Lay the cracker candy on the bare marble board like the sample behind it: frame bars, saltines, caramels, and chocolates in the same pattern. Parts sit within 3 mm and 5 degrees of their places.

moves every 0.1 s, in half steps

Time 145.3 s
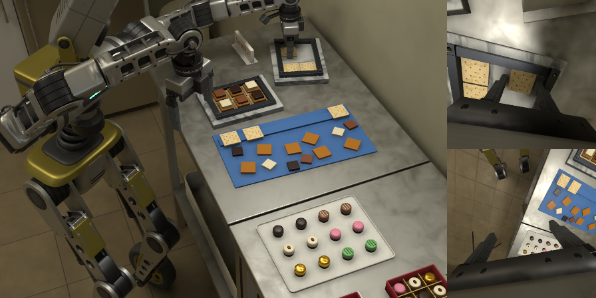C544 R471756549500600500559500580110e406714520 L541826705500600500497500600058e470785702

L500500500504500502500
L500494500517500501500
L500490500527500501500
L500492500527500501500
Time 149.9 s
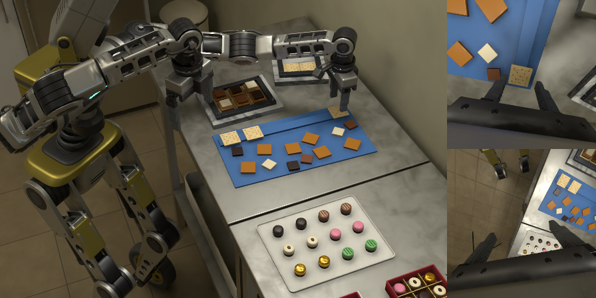C544 R471756549500600500559500580110e406714520 L571821631499600500471499596058e503781647

L503508497
hold
L500500500
hold
hold
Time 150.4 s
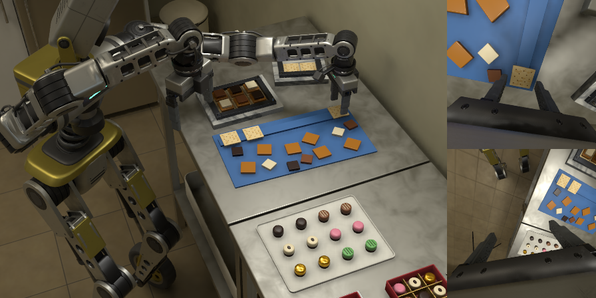C544 R471756549500600500559500580110e406714520 L572823630500600500471500596058e503781647

L498510501
L498518501
L501522502
L500520500
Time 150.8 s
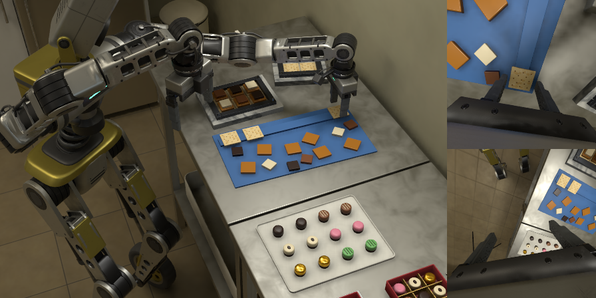C544 R471756549500600500559500580110e406714520 L572826630500600500471500596058e503782647

L500516500
L500508500
L500504500
hold
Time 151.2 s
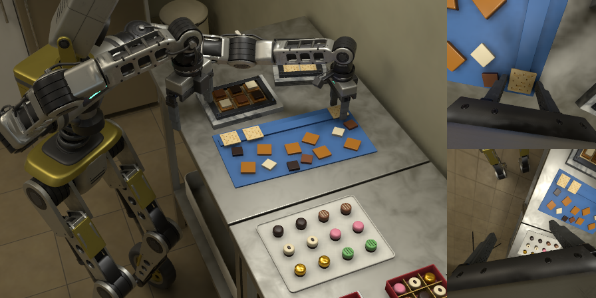C544 R471756549500600500560500580110e406714520 L572828630500600500471500596058e502783647

hold
hold
L500500500499500498496
hold
hold
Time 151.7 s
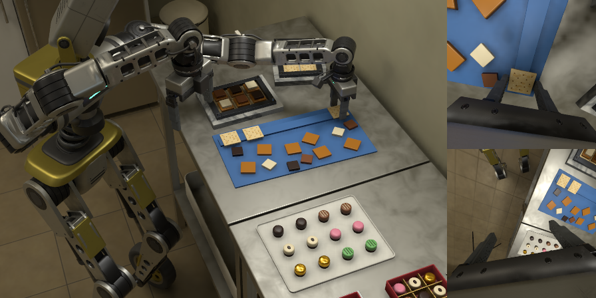C544 R471756549500600500560500580110e406714520 L572828630500600500471500596054e502784648

L502498499500500500496
hold
L500500500500500500496
hold
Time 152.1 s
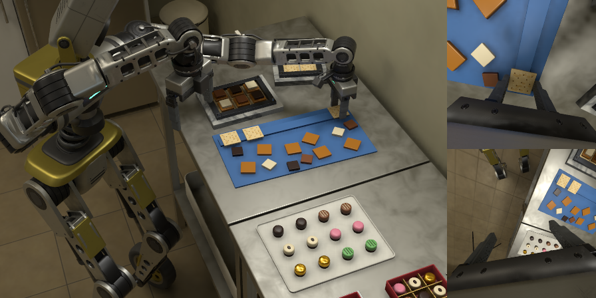C544 R471756549500600500560500580110e406714520 L572828630500600500471500596049e502784647

hold
L500494500
L500482500
L498464504500500500496
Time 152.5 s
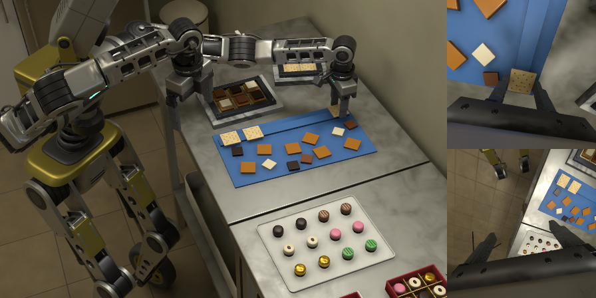C544 R471756549500600500559500580110e406714520 L572827630500600500471500596049e503783647

L495448515
L490452540500504500500
L483470573500508500500
L478490593501510502500
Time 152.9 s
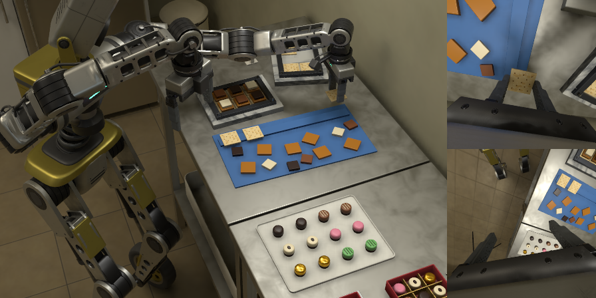C544 R471756549500600500560500580110e406714520 L570817639501600500474500597049e502782655

L475498603501510502500
L475500603500510500500
L475500603500510500500e470494579
L475500603498510501500e466490571
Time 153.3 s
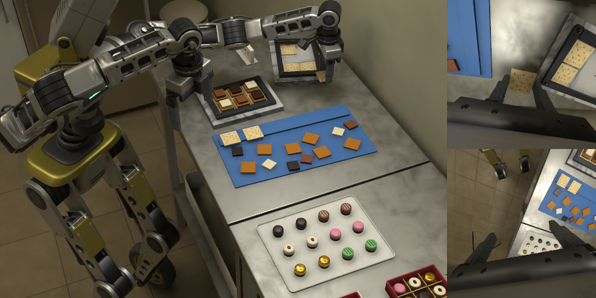C544 R471756549500600500560500580110e406714520 L564817662500600500482500598049e496783672

L474500602498510501500e467488563
L474500602500510500500
L475500603502510499500
L475502603500510500500
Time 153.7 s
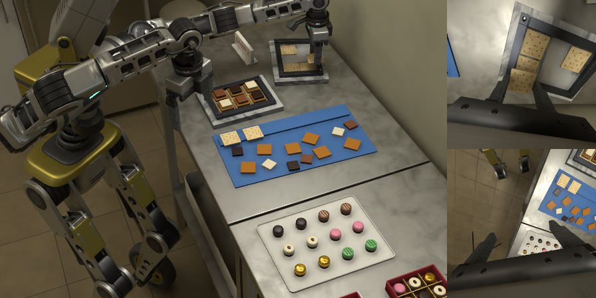C544 R471756549500600500560500580110e406714520 L559817685500600500489500599049e489780686

L476502600500510500500
L479508586500510500500
L484518564
L491528539503504500500
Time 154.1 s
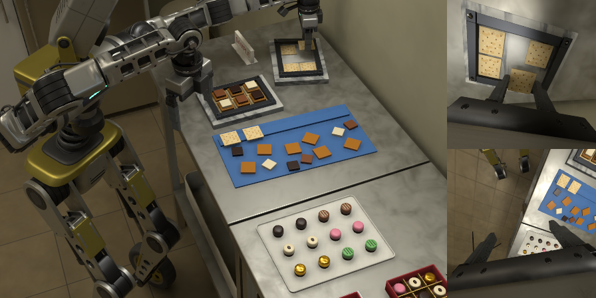C544 R471756549500600500560500580110e406714520 L554819704500600499496501600049e484776692

L497532515
L498530501500500500500
L502522499
L502514499
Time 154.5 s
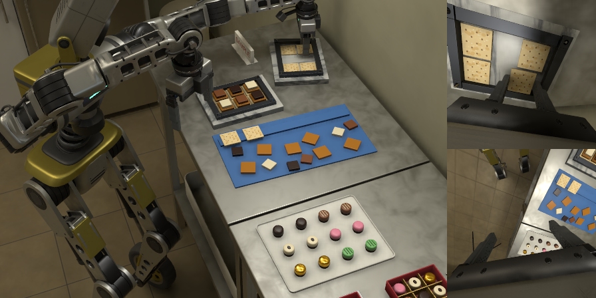C544 R471756549500600500560500580110e406714520 L554825706500600500497500600049e483777693

L500510500
hold
L500500500
hold
hold
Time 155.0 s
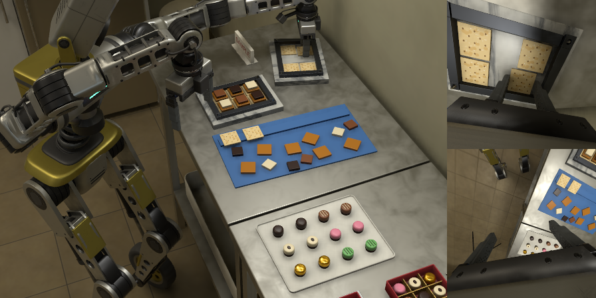C544 R471756549500600500560500580110e406714520 L554826706500600500497500600049e483778693

L500500500500500500510
L500500500500500500509
hold
hold
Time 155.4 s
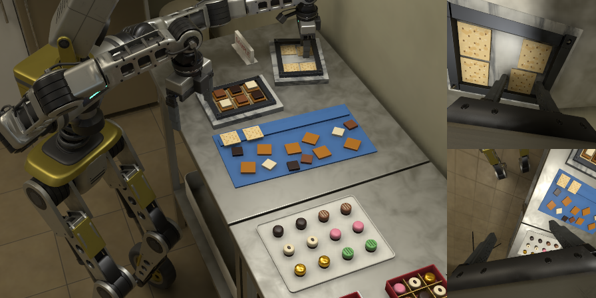C544 R471756549500600500559500580110e406714520 L554826706500600500497500600058e483778693

L500498500508500501500
L499494498521500500500
L499492498527500501500
L500492500525500502500
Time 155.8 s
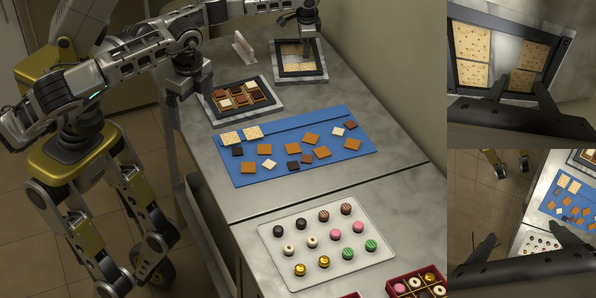C544 R471756549500600500560500580110e406714520 L554825705500599515497485599058e482777694

L501494504517500501500
L500498513
L497500518
L499502517500500500500
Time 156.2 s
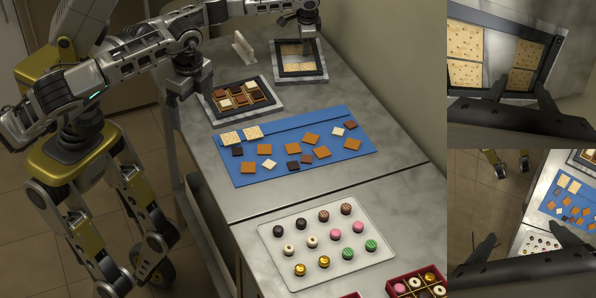C544 R471756549500600500559500580110e406714520 L554825708499598521497479598058e482777694

L500500513
L499500508
L500500506
hold
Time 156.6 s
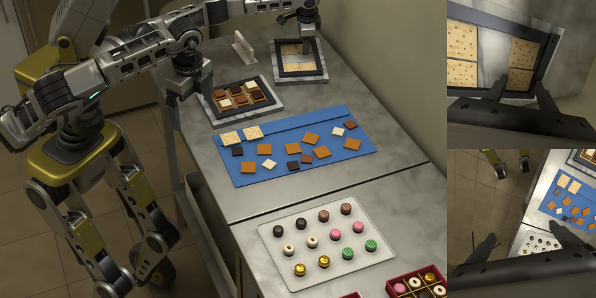C544 R471756549500600500559500580110e406714520 L554825710499598521497479598058e482776694

hold
hold
L500490497
L499476493
L492464478500498500500
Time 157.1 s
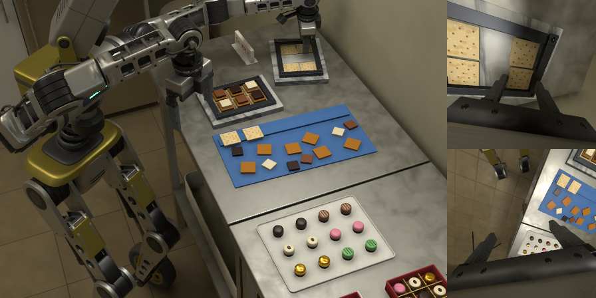C544 R471756549500600500560500580110e406714520 L554823710499598521497479598058e482776694

L484460461497496500500
L472472437496496498500
L464490418494494500500e471412528
L454500397493492501500e475430517
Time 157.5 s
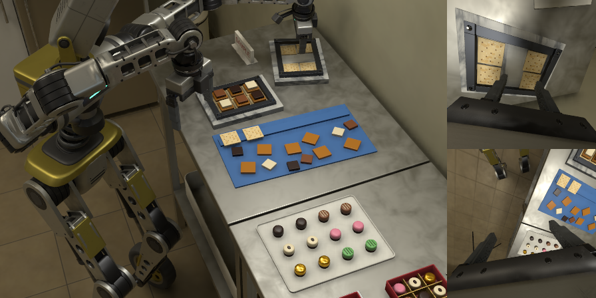C544 R471756549500600500559500580110e406714520 L548816697500598519494481598058e477763699

L452504401493492501500e484456509
L454504407493492501500
L456504406493492501500
L457500405492492499500
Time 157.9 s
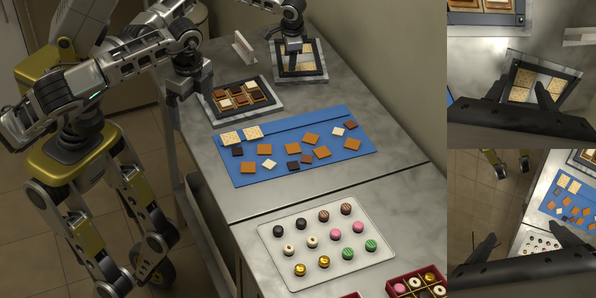C544 R471756549500600500559500580110e406714520 L538817676499599515488485598058e475756700

L457500405492494499500
L459500406493494501500
L457502407493492501500
L457502407494492500500
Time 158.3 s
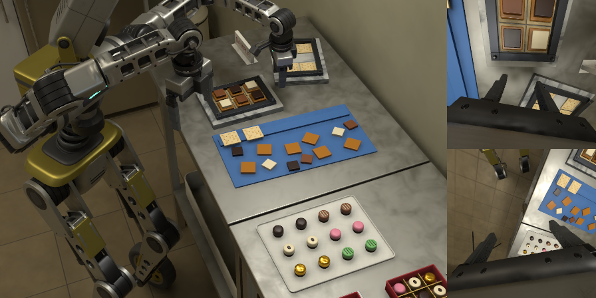C544 R471756549500600500559500580110e406714520 L530817657498599510484490598058e477762699

L459502406494494500500
L460502408494494500500
L460500408493492498500e533564456
L459500406493492498500e533536456
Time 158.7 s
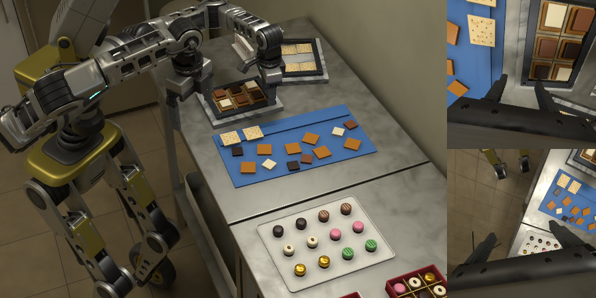C544 R471756549500600500559500580110e406714520 L520817637499600506478494597058e484779692

L457502407494492500500e536522450
L459504409494494500500e537514447
L462508416494494500500e532508451
L472520440e521508463
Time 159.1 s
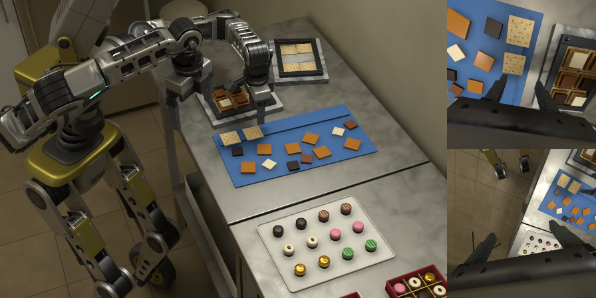C544 R471756549500600500560500580110e406714520 L511818617500600502473498596058e491783680

L484532466497498500500e507514481
L493524485497498500500
L498510494
hold
